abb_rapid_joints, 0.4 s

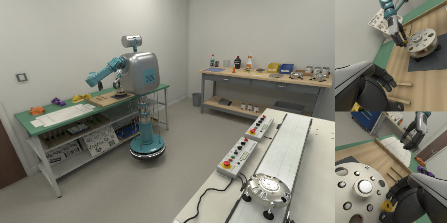R joints 73 15 -95 63 106 -45 -51, 496 6 103, 0 0 -100, 4 100 0, 26, tips 15 26 124, 23 72 125, 7 62 125. L joints 26 61 -32 112 70 -58 -12, 431 275 166, 0 0 -100, -71 70 0, 34, tips 15 -22 124, 24 -71 125, 7 -71 125. Torso joints 411. Base. Camera -1534 1245 739, 62 -67 -41, -75 -66 -4
T_ROB_R: MoveAbsJ [73.3,14.5,-94.7,63.5,105.9,-45.4,-51.5], vmax, fine, tool0;
T_ROB_R: g_MoveTo 25.8;
T_ROB_R: Set_thumb [15.1,26.5,124.1];
T_ROB_R: Set_index [23.4,72.1,124.9];
T_ROB_R: Set_middle [6.5,62.4,125.3];
T_ROB_L: MoveAbsJ [25.8,60.9,-31.7,112.1,70.2,-58.1,-12.0], vmax, fine, tool0;
T_ROB_L: g_MoveTo 33.8;
T_ROB_L: Set_thumb [15.3,-22.5,124.1];
T_ROB_L: Set_index [23.6,-71.5,125.4];
T_ROB_L: Set_middle [6.6,-71.0,124.9];
Set_torso [411.1];
Set_base [0.0,0.0,0.0];

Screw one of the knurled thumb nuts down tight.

T_ROB_R: MoveAbsJ [71.5,7.9,-88.9,49.3,111.6,-60.3,-75.4], vmax, fine, tool0;
T_ROB_R: g_MoveTo 7.6;
T_ROB_R: Set_thumb [16.0,34.8,123.1];
T_ROB_R: Set_index [23.4,69.5,125.0];
T_ROB_R: Set_middle [6.5,59.6,124.2];
T_ROB_L: MoveAbsJ [25.8,60.9,-31.8,112.2,70.2,-58.1,-11.9], vmax, fine, tool0;
T_ROB_L: g_MoveTo 34.0;
T_ROB_L: Set_thumb [15.4,-22.1,124.2];
T_ROB_L: Set_index [23.6,-71.9,125.6];
T_ROB_L: Set_middle [6.6,-71.0,125.0];
Set_base [0.1,0.0,0.0];
